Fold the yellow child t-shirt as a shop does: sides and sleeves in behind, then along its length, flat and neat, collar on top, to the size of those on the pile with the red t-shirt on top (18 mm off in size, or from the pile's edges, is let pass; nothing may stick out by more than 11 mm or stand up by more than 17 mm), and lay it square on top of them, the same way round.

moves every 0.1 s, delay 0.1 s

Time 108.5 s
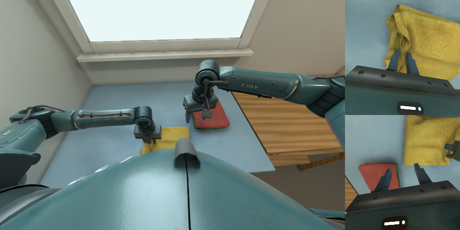C551 R525600326500600499403500477061e595544300 L474634316500600500600500497021e400568302 E505552

L498500500
L498500500500500500496
R500500500 L498500500
L497500500500500500494
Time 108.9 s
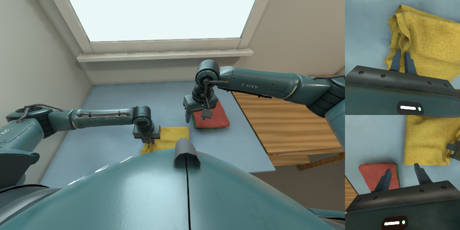C551 R525600326500600499403500477061e595544300 L473634316500600500600500497013e399567302 E505552

L497500501500500500494
L497500501
L497500500500500500495
L497500500
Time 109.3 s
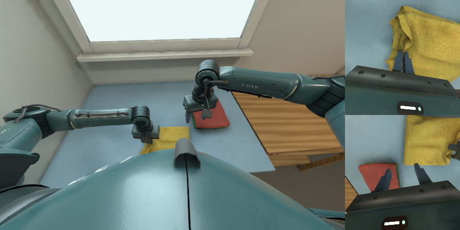C551 R525600326500600499403500477061e595544300 L472634316500600500600500496004e398567301 E505552

hold
hold
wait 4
L499499500500500499500
L498498500500500496500
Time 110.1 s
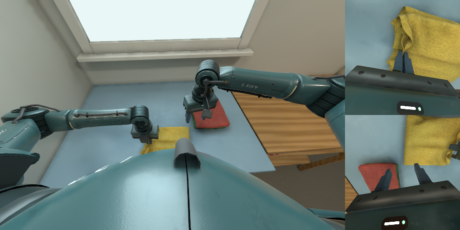C551 R525600326500600499403500477061e595544300 L471634316500600500600500496003e398567301 E505552

L497498500500500494500
L496498499500500492500
L496498499500500491500
L495499500500500490500
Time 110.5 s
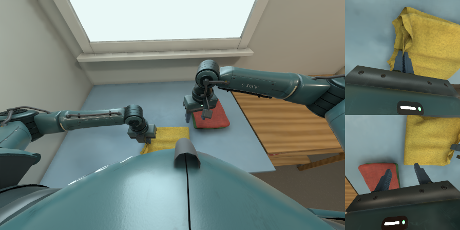C551 R525600326500600499403500477061e595544300 L470633316510600500599490497003e393565298 E505552

L495499501500500488500
L495500500500500488500
L495500500500500488500
L496500500499500489500
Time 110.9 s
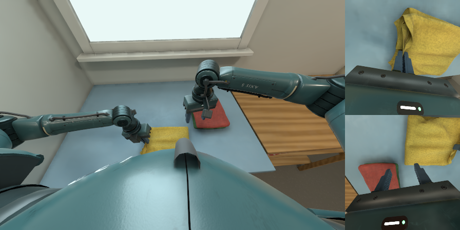C551 R525600326500600499403500477061e595544300 L468633316525597500597475497003e386563291 E505552

L496500500499500490500
L497501500500500491500
L497501500500500493500
L498500500500500495500
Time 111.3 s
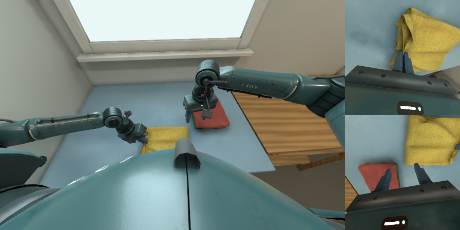C551 R525600326500600499403500477061e595544300 L466633316539592499592461497003e380561285 E505552

L499500500500500497500
hold
hold
hold
L498500500500500500515
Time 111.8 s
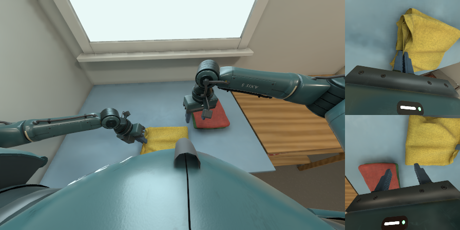C551 R525600326500600499403500477061e595544300 L466633316542591499591458497003e379560283 E505552

L496499500
L497499500499500500500
hold
L501501500500500502500
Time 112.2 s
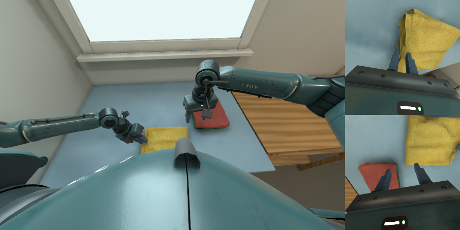C551 R525600326500600499403500477061e595544300 L465632316542591499591458497018e378560283 E505552

L500502500501500504500
L498502500501500506500
L495501500500500507500
L494501500500500508500
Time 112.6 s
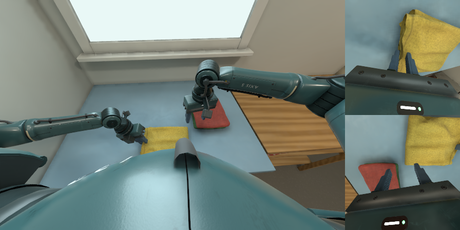C551 R525600326500600499403500477061e595544300 L464633316536593499593464497018e379560284 E505552

L494501500500500509500
L493502500500500510500
L492502500500500511500
L493503500500500512500
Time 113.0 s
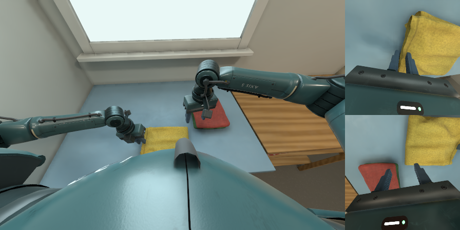C551 R525600326500600499403500477061e595544300 L462634316526597499597474497018e381561286 E505552

L493503500500500512500
L493502501500500512500e511501513
L492501501500500513504
L492495500500500509500
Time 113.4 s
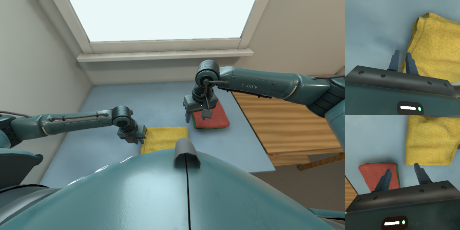C551 R525600326500600499403500477061e595544300 L458635317507600499600493497018e385562291 E505552

L492489499500500505505
L495485500500502502500
L500484500500505500505
L504485500500506500500
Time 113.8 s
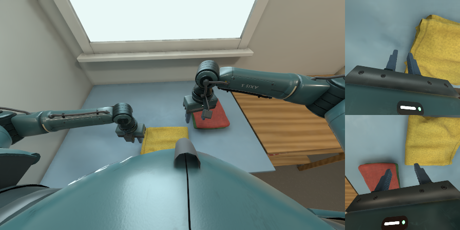C551 R525600326500600499403500477061e595544300 L456630317499600500600501495030e386561293 E505552

L505486500500506500504
L507487500500506500500
L509488499500506500503
L510490499500505500500
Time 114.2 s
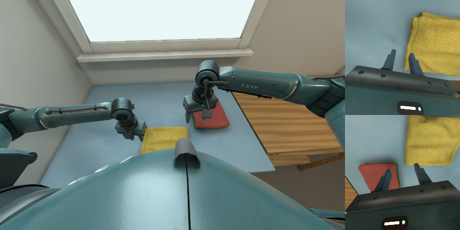C551 R525600326500600499403500477061e595544300 L458625316500600500599500486038e387559294 E505552

L510491500500504500500
L510493500500503500500
L509494500500502500500
hold
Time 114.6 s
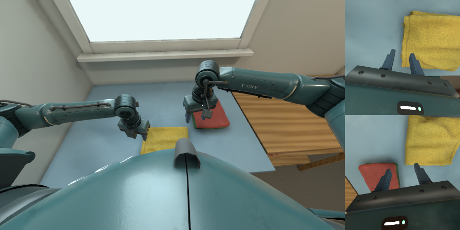C551 R525600326500600499403500477061e595544300 L462621316500600500598500481038e389559297 E505552

L502499500500501500503
L500500500
hold
hold
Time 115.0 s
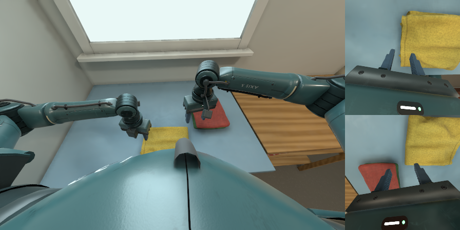C551 R525600326500600499403500477061e595544300 L463620316500600500598500480041e390559298 E505552

hold
B500498501
B500493503
B501486505
B501479508
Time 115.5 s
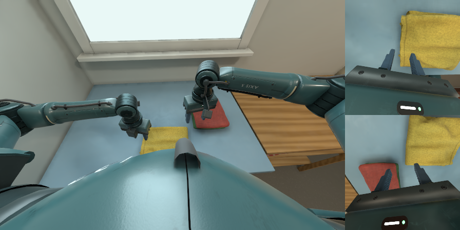C551 R525600326500600499403500477061e595544300 L463621316500600500598500480041e390559298 E505552

B502473510
B502468512
B503466513
B503465513
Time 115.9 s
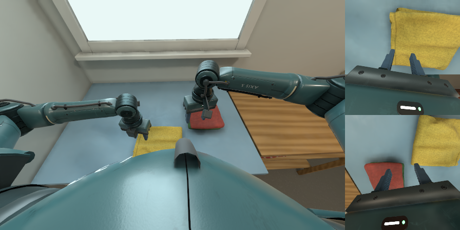C551 R525600326500600499403500477061e593544300 L463620316500600500598500480041e389559299 E505552

B503467512
B502471511
B502476509
B501483507
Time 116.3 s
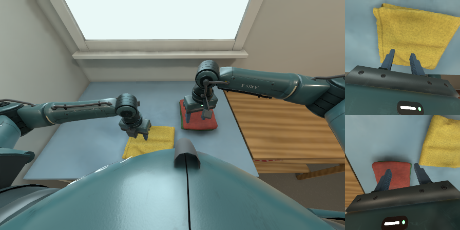C551 R525600326500600499403500477061e593544300 L463620316499600500598501480041e389559299 E505552

B501491504
hold
B500499500
hold
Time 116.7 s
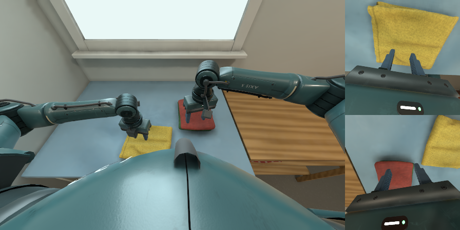C551 R525600326500600499403500477061e595544300 L463620316500600500598500480041e390559298 E505552

B500497501
B500496501
B500495502
B500494502
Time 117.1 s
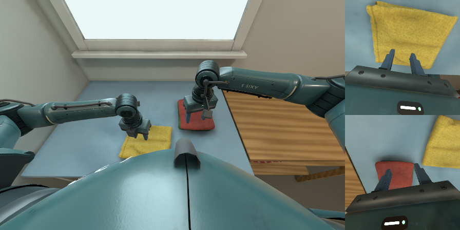C551 R525600326500600499403500477061e595544300 L463620316500600500598500480041e390559298 E505552

B501493503
B501493503
B501492503
B500491503
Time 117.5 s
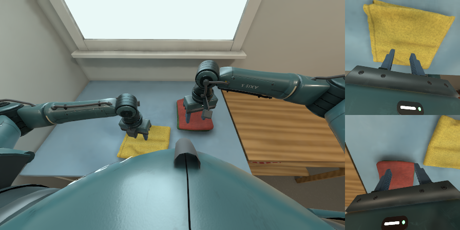C551 R525600326500600499403500477061e594544300 L463620316500600500598500480041e390559298 E505552

B500491503
B501491504
B501490504
B501489504
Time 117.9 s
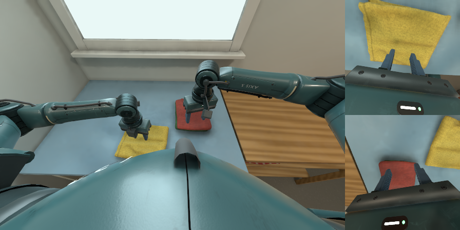C551 R525600326500600499403500477061e594544300 L463620316500600500598500480041e390559298 E505552

B501489504
B501489504
B500489504
B500489504
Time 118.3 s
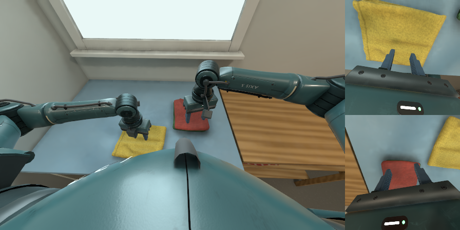C551 R525600326500600499403500477061e595544300 L463620316500600500598500480041e390559298 E505552

B501489504
B501488505
B501489504
B501489504
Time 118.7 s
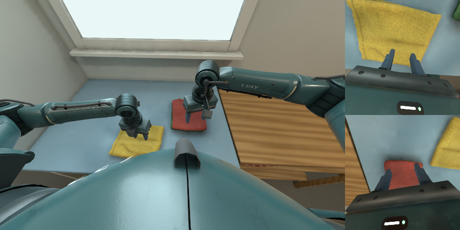C551 R525600326500600499403500477061e594544300 L463621316500600500598500480041e390559298 E505552

B501490504
B501490504
B500491503
B500491503
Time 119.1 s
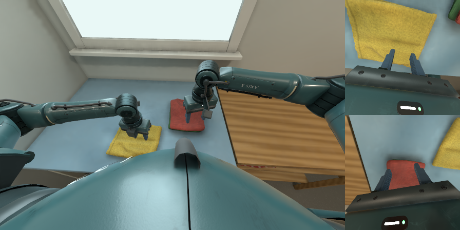C551 R525600326500600499403500477061e594544300 L463620316500600500598500480041e390559298 E505552

B500492503
B501493503
B501494503
B501495502
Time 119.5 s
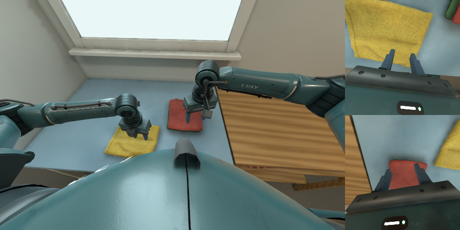C551 R525600326500600499403500477061e594544300 L463620316500600500598500480041e390559298 E505552

B500495502
B500496501
B500497501
hold
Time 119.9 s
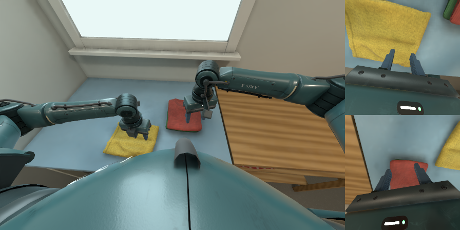C551 R525600326500600499403500477061e595544300 L463620316500600500598500480041e390559298 E505552

hold
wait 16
R500499500 L500498500
R500493500e500493500 L500493500e500493500
R500484500e500484500 L500484500e500484500
